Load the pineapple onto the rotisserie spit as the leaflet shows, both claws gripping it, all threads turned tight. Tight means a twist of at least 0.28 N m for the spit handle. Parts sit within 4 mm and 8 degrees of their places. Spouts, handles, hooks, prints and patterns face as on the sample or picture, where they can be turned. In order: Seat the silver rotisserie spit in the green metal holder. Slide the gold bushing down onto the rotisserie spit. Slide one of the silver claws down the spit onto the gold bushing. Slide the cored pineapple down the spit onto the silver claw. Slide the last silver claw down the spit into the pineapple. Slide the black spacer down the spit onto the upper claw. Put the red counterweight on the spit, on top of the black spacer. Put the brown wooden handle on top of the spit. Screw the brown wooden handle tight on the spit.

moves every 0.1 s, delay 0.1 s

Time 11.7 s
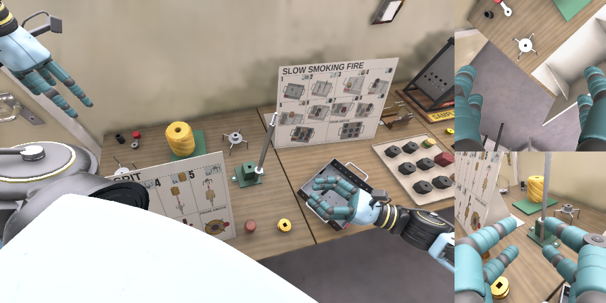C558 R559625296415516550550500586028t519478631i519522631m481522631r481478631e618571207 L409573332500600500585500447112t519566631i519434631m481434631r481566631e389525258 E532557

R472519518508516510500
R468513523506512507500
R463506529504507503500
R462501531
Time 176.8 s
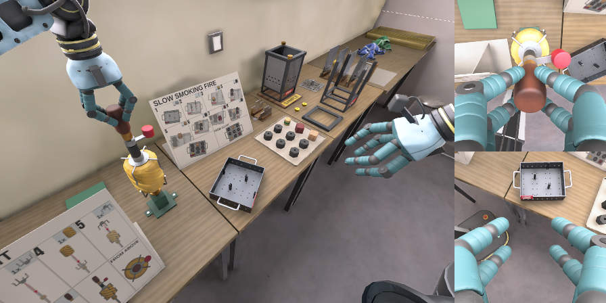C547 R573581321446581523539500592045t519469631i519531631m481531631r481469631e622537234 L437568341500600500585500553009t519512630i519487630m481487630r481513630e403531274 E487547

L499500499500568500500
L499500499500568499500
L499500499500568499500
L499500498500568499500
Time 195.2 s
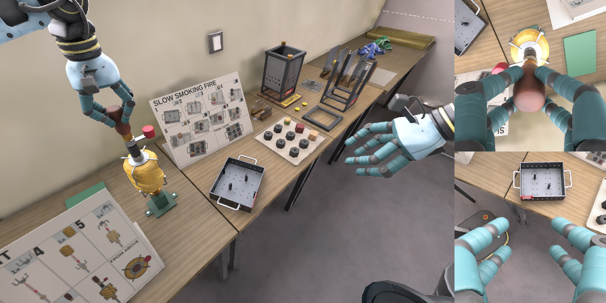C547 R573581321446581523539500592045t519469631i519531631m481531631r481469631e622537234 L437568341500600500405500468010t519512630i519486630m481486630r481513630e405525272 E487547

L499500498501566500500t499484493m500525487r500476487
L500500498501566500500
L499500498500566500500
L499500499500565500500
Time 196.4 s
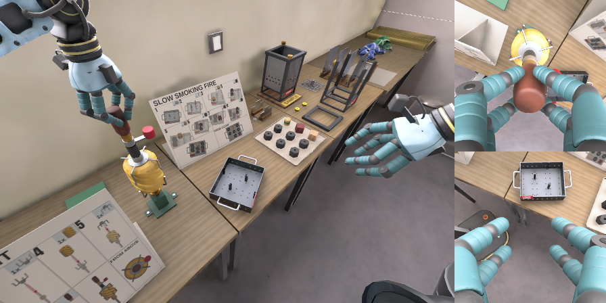C547 R573581321446581523539500592045t519469631i519531631m481531631r481469631e622537234 L437568340500600500542500591008t520511630i519486630m481487630r481512630e403531273 E487547

hold
hold
L498499499t499489495i501520490m501519491r501481491
L498499499500495499500t500496498i500507497m500507497r500493497
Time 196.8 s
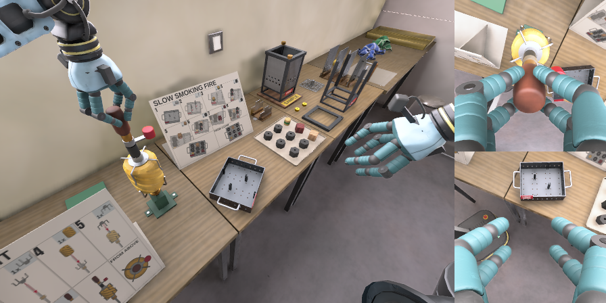C547 R573581321446581523539500592045t519469631i519531631m481531631r481469631e622537234 L437569340500600500548500588008t520511630i519486630m481487630r481512630e403531274 E487547

L499499498500477500500t500501500i500499500m500499500r500501500e501495498
L499499498500457500500t500503500i500497500m500497500r500503500
L499499498500442500500t500505500i500495500m500496500r500505500
L499499498500436500500t499508500i500493500m500493500r500507500
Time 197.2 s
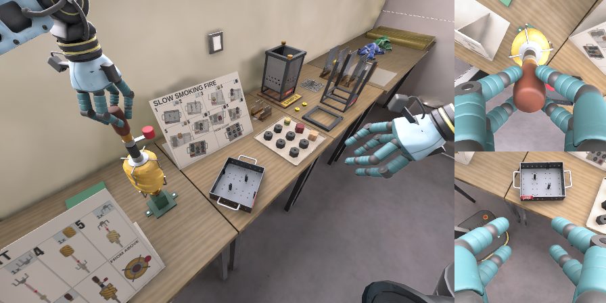C547 R573581321446581523539500592045t519469631i519531631m481531631r481469631e622537234 L437568340500600500526500597013t520513630i519484630m481485630r481514630e403530273 E487547

L499498498500434500500t499508501i500493501m500493501r500508501
L499499498500434500500t499505501i500498501m500497501r500505501
L499499499500434500500t499501501r500502501
L499499499500434500500e503492497
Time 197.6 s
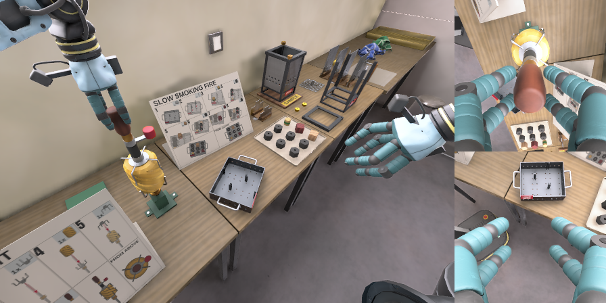C547 R573581321446581523539500592045t519469631i519531631m481531631r481469631e622537234 L437568340500600500441500581028t519522631i519477631m481478631r481522631e403529273 E487547

L499499499500434500500i500501500
L499499498500434500500
L500499498500434500500
L500500498500434500500t500495500i500505500m500505500r500494500
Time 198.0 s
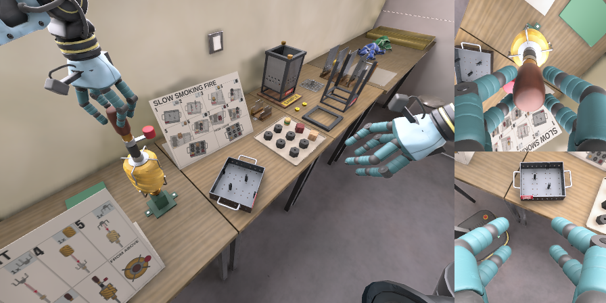C547 R573581321446581523539500592045t519469631i519531631m481531631r481469631e622537234 L437568340500600500403500523027t518521631i519478631m481478631r481522631e404526272 E487547

L499500499500434500500
L499500499500438500500t500495500i500505500m500505500r500494500
L499499499500457500500t500495500i500505500m500505500r500494500
L499499498500482500500t500497500i500505500m500505500r500494500
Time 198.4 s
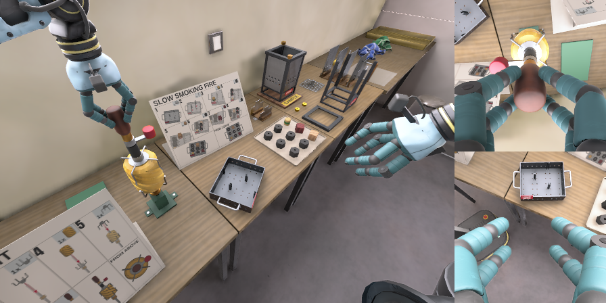C547 R573581321446581523539500592045t519469631i519531631m481531631r481469631e622537234 L437568340500600500421500439017t518516631i519483631m481483631r481516632e405524271 E487547

L499500498500514500500t500496499i500505498m500506498r500494498
L499500498500540499500t500490495i500516493m500516493r500484492
L499501498500556499500t500484492i500525487m500525487r500475486
L499501499501562500500t500487494i500521490m500521490r500479489
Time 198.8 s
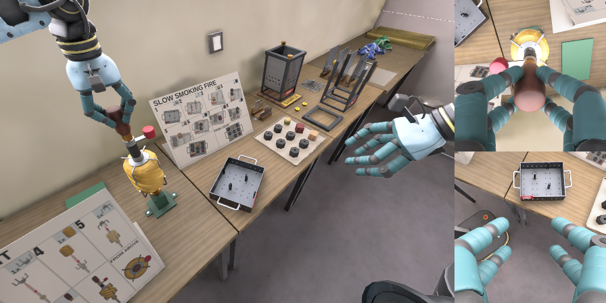C547 R573581321446581523539500592045t519469631i519531631m481531631r481469631e622537234 L437568340500600500410500456011t519513630i519486631m481486631r481513631e405524271 E487547

L499500498501563500500t500487494i500523488m500522489r500478488e499504502
L499500498500563500500t499486493i500525486m500524487r500475486
L499500498500563500500t499485493i500526486m500525486r500474485
L499500499500563500500
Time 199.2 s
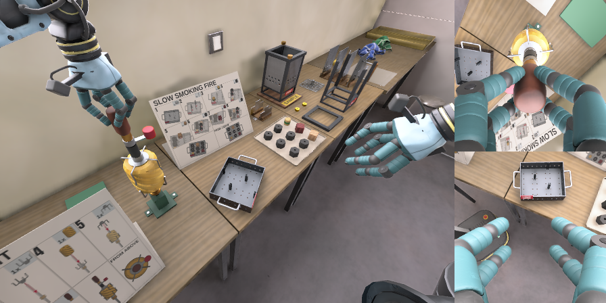C547 R573581321446581523539500592045t519469631i519531631m481531631r481469631e622537234 L437568340500600500405500531009t519511629i519487630m481487630r481512630e404526272 E487547

L499500499500563500500
L499500498500563500500
L499500498501563500500
L499500498501562500500
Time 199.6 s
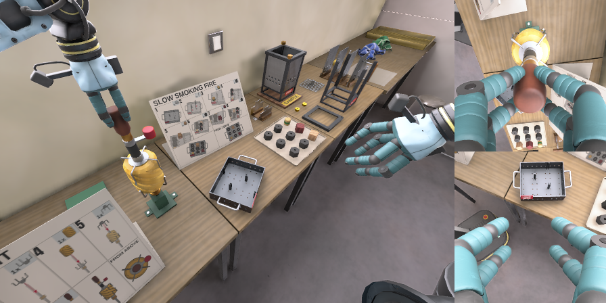C547 R573581321446581523539500592045t519469631i519531631m481531631r481469631e622537234 L437568340500600500453500588009t520511629i519487630m481487630r481512630e404528273 E487547

L499500498500562500500
L499500498500563500500t499489495i501523488m501521489r501477488e501502502
L498500499500563500500t499491496i501519491m501518491r501481490
L498500499501563500500t499489495i501522489m501521490r501478488
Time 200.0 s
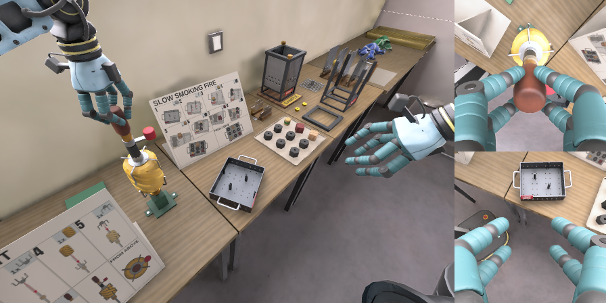C547 R573581321446581523539500592045t519469631i519531631m481531631r481469631e622537234 L437568340500600500528500596009t520511629i519487630m481487630r481512630e403530273 E487547

L498500498501563500500t499490496i501520490m501518491r501479489
L499500499500563500500m501518492r501479490
L498500499500563500500t498488495i500522489m500519490r500478489
L499499500500560500500t497487494i500525487m500520489r500475487
